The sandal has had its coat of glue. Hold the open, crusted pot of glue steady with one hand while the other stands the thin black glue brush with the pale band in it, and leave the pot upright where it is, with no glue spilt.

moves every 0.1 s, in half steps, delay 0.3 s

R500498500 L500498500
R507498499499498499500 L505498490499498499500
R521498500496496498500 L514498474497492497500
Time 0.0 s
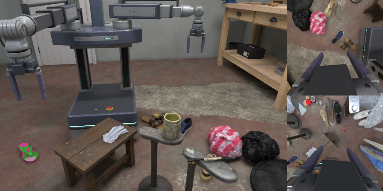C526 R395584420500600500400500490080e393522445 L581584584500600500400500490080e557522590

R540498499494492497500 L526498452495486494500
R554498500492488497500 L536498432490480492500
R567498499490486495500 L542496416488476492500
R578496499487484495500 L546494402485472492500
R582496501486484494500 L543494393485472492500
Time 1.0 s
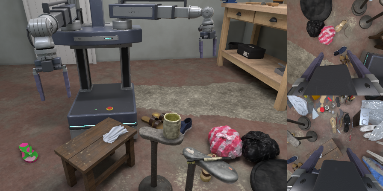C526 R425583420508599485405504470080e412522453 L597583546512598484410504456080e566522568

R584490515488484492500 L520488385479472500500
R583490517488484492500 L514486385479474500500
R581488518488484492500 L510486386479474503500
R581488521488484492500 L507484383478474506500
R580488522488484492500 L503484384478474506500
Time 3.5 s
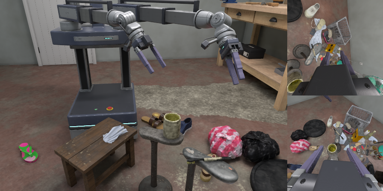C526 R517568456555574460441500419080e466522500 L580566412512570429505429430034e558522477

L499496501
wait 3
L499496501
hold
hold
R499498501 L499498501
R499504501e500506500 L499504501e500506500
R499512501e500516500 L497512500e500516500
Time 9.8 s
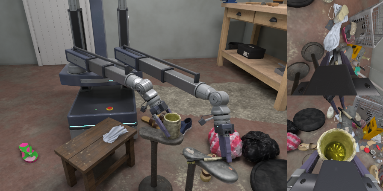C526 R533641446554575462442500419080e483594488 L582648406509586449508448415034e562594459

hold
hold
R499498501500500500495
hold
hold
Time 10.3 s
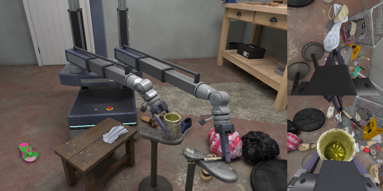C526 R533641446554575462442500419074e483594488 L582648406509586449508448415013e562594459

hold
hold
R497496503
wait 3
L496490501494502497500
L494482503487504495500
L490470507480508493500
L487462506473512492500
L484452509469514487500
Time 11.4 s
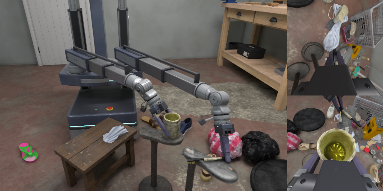C526 R533641446554575462442500419074e482594489 L581647406509584447507447416013e561594461

L481444512467516484500
L478440515465516483500
L477436516465516483500
L477436516467516481500
L476434519468516480500
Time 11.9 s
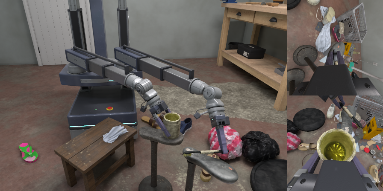C526 R533641446554575462442500419074e482594489 L578638409510569428492428431013e557594476

L475434520469516477500
L472432523469516477500
L471432521469516477500
L469432523470516476500
L466430522470516476500
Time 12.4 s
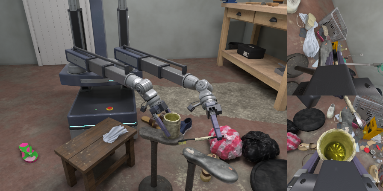C526 R533641446554575462442500419074e482594489 L572622413508544411470416455013e552594491

L466430525470516476500
L466430525470516476500
L468430527470516476500
L466430528469516477500
L466432531470516476500
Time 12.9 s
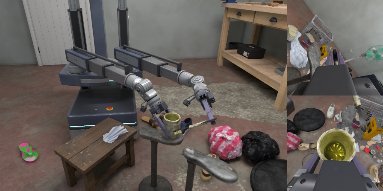C526 R533641446554575462442500419074e482594489 L563605420500516401447416486013e548594501

L464436532470516476500
L464438535471516475500
L467444538473516473500
L468448542473516470500
L467456544476516471500
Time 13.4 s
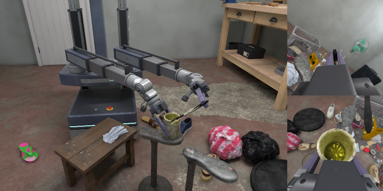C526 R533641446554575462442500419074e482594489 L555590428488492401431429514013e547594509

L465464545476516471500
L468472548480516469500
L469480550482516468500
L469488547484516471500
L473494538487514474500
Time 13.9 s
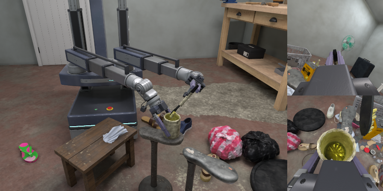C526 R533641446554575462442500419074e482594489 L548581438472478406420451535013e549594515

L480496529491510478500
L486498521494506484500
L491498511
hold
hold
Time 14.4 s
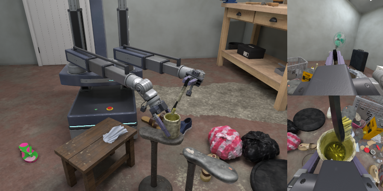C526 R533641446554575462442500419074e482594489 L542579448456476413416475549013e552594520

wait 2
L493512490506500495500
L485532478513502491500
L476552468523502487500
L473566465528500486500
L473574465532500485500
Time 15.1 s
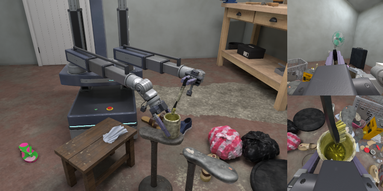C526 R533641446554575462442500419074e482594489 L541581447455479413416477549013e551594519

L475574466532500485500
L477568472529500484500
L481558479525498486500
L485546484520500490500
L488534490515500492500
